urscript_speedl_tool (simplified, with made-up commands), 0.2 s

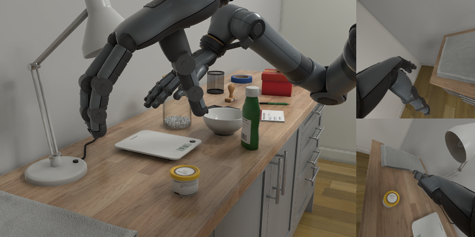R 29 249 900, 0 100 0, -94 0 -35, 28, tips 64 99 76, 33 140 100, 6 149 106, -22 141 100. L -33 119 414, 0 100 0, 94 0 35, 96, tips 17 13 122, 29 -106 123, 6 -107 125, -18 -107 121. Camera 439, 0 30 96, 100 1 0

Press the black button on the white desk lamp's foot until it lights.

right: speedl(in_tool([0.000, 0.000, 0.000, 0.00, 0.00, 0.00]), a=5)
right: rq_move(255)
right: set_thumb([-0.068, -0.055, 0.059])
right: set_index([-0.011, -0.086, 0.064])
right: set_middle([0.000, -0.412, -0.058])
right: set_ring([0.033, -0.354, 0.019])
left: speedl(in_tool([0.000, 0.000, 0.000, 0.00, 0.00, 0.00]), a=5)
left: rq_move(0)
left: set_thumb([0.000, 0.000, 0.000])
left: set_index([0.000, 0.000, 0.000])
left: set_middle([0.000, 0.000, 0.000])
left: set_ring([0.000, 0.000, 0.000])
